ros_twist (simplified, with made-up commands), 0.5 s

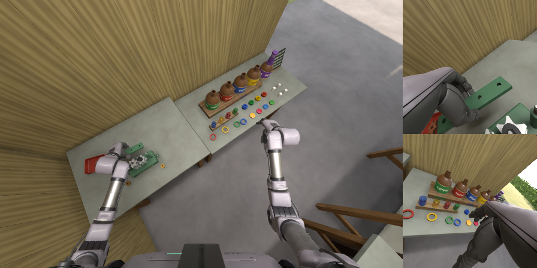R 514 -351 219, 0 0 -100, 100 0 0, 96, tips 15 -12 123, 26 105 124, 5 106 125, -16 106 122, -40 102 103. L 416 449 151, 8 -6 -100, -88 -47 -4, 31, tips 15 -22 124, 22 -68 126, 5 -68 126, -13 -68 122, -31 -63 109. Base. Camera 216 0 954, 36 0 -93, 0 -100 0

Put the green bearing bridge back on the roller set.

right_twist: {linear: {x: 0.000, y: 0.000, z: 0.000}, angular: {x: 0.00, y: 0.00, z: 0.00}}
right_gripper: {position: 0.096}
right_thumb: {thumb_x: 0.000, thumb_y: 0.000, thumb_z: 0.000}
right_index: {index_x: 0.000, index_y: 0.000, index_z: 0.000}
right_middle: {middle_x: 0.000, middle_y: 0.000, middle_z: 0.000}
right_ring: {ring_x: 0.000, ring_y: 0.000, ring_z: 0.000}
right_little: {little_x: 0.000, little_y: 0.000, little_z: 0.000}
left_twist: {linear: {x: -0.096, y: -0.089, z: 0.048}, angular: {x: 0.02, y: 0.01, z: 0.21}}
left_gripper: {position: 0.015}
left_thumb: {thumb_x: 0.004, thumb_y: -0.024, thumb_z: -0.010}
left_index: {index_x: 0.000, index_y: 0.012, index_z: -0.004}
left_middle: {middle_x: 0.000, middle_y: 0.006, middle_z: -0.002}
left_ring: {ring_x: 0.000, ring_y: 0.000, ring_z: 0.000}
left_little: {little_x: 0.000, little_y: 0.000, little_z: 0.000}
cmd_vel: {linear: {x: 0.000, y: 0.000}, angular: {z: 0.000}}
